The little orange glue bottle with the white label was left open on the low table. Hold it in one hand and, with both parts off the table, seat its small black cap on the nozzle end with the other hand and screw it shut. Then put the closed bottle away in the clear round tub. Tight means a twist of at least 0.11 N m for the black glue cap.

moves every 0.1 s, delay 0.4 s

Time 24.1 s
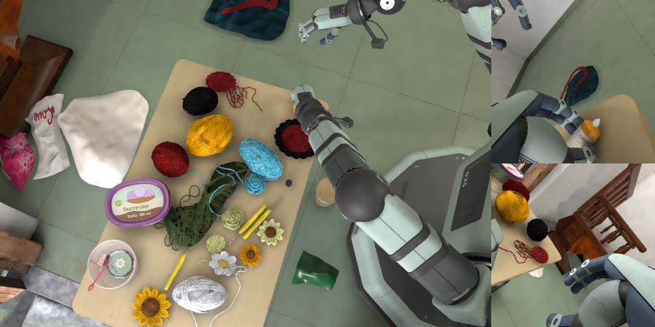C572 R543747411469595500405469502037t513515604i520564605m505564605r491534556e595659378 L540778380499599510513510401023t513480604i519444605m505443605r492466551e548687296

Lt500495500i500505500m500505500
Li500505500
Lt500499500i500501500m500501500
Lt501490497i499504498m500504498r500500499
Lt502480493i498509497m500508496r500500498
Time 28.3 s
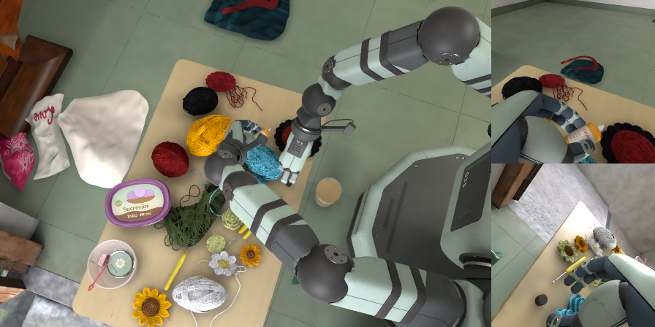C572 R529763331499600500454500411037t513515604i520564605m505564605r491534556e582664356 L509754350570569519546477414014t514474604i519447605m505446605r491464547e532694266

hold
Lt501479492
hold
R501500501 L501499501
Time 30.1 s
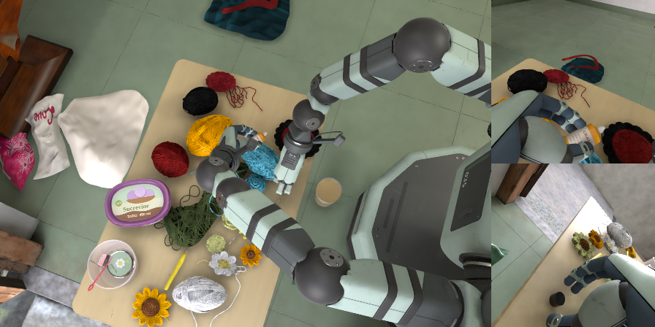C572 R527776329500600499456499410037t513515604i520564605m505564605r491534556e576674359 L507754349573565521547474416014t512474604i520448605m505446605r491464547e531696265

hold
R501499499t500503500i500497500m500497500
R501499498t500505500i500495500m500496500
Rm500496500
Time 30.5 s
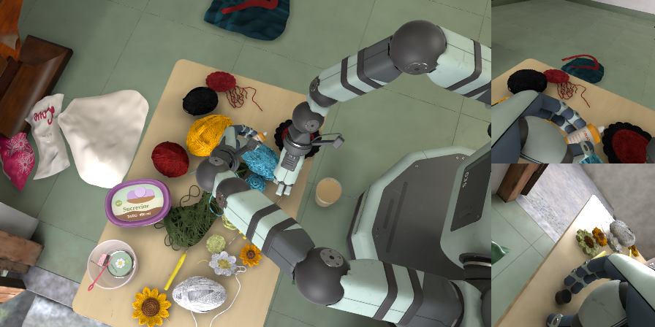C572 R527778330499600500456499410037t513515604i520564605m505564605r491534556e575676359 L507754349573565521547474416014t512474604i520448605m504446605r491464547e531696265

Rt500504500i500495500m500496500
R501499500t500504500i500496500m500496500
Ri500496500m500496500
Rt500504500i500495500m500496500
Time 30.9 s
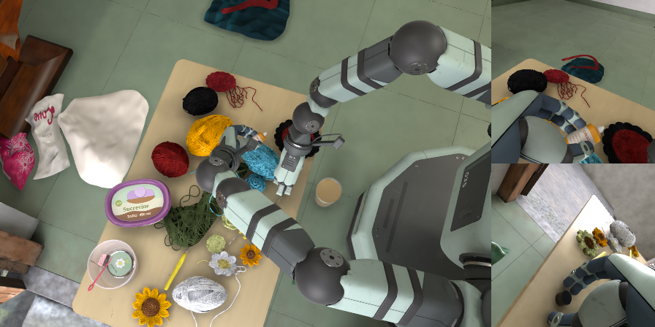C572 R527778329500600500456499410031t513518604i520561605m505561605r491534556e575676359 L507754349573565521547474416014t512474604i520448605m504446605r491464547e531696265

Rt500504500i500495500m500496500
Ri500495500m500496500
Rt500504500i500495500m500496500
Rt500504500i500495500m500496500
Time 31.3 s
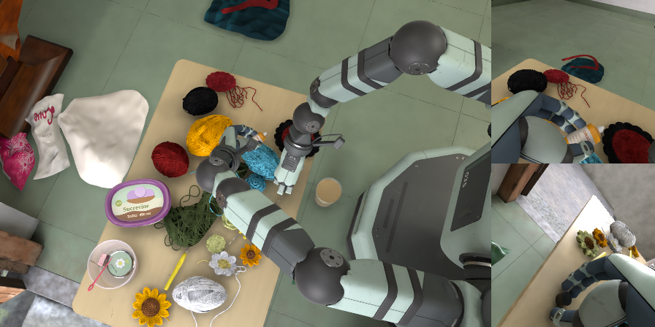C572 R527778329499600500456499410022t513522604i520556605m505557605r491534556e575676358 L507754349573565521547474416014t512474604i520448605m504446605r491464547e531696265

Rt500504500i500495500m500496500
Rt500499500i500499500m500495500
Rt500504499i499498499m500499499r500500499
Rt500509497i499497498m500498498r500500498
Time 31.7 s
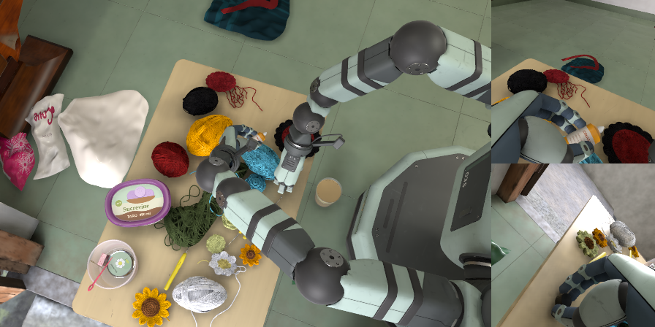C572 R527778329499600500456499410013t513526604i520550605m505552605r491534556e575676358 L507754349573565521547474416014t512474604i520448605m504446605r491464547e531696265

Rt501510497
R500498500i500496499m500497499r500500498
R500490500r500500498
R500479500i499495499r500500498
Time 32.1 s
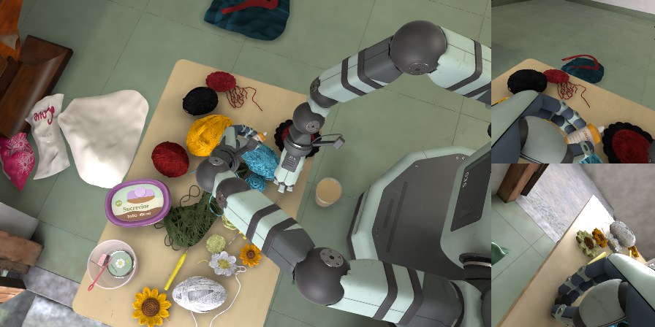C572 R527778329499600500456499410011t513526605i520548605m505550605r491534555e575676359 L507754349573565521547474416014t512474604i520448605m504446605r491464547e531696265

R500466502499500501500r500500498 Lt501478491m501514493
R500457506498499503500
R497453518492497509500m500496498r500500498
R495454531486495515500
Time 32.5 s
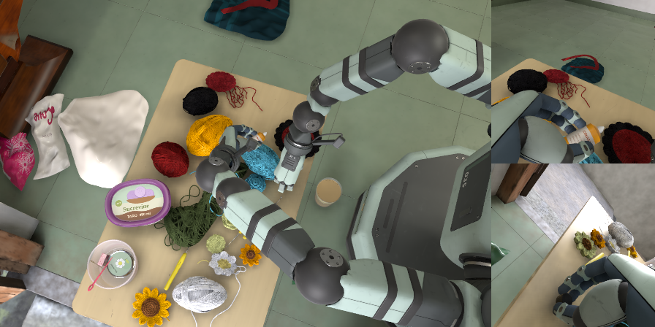C572 R527776329499600500456499410009t513528604i521548605m505551605r491534553e576675358 L507754349573565521547474416014t512474604i520448605m504446605r491464547e531696265

R493460541482494520500t501508498i499495498m500495498r500500498
R492466545480493522500t501509497r500501498
R490472546479493523500t501511497i499494498r500501498
R489478543479493523500r500501498
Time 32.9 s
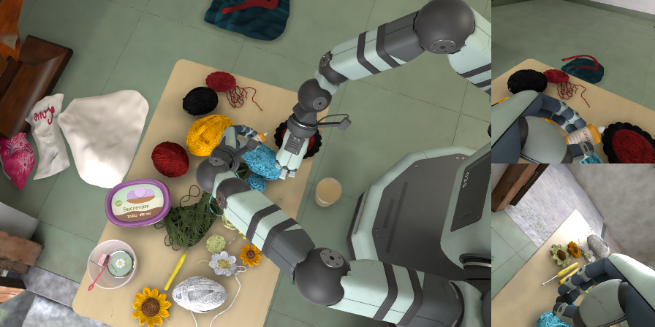C572 R526758334490599492459488410009t513528604i520548606m505551605r491534551e583665362 L507754348573565521547474416014t512474604i520449605m505446605r491464547e531696265

R486489531483494520500
R484501517487496514500m500495498r500501499e497554527
R486508503493498508500e495541514
R489511495e493525503
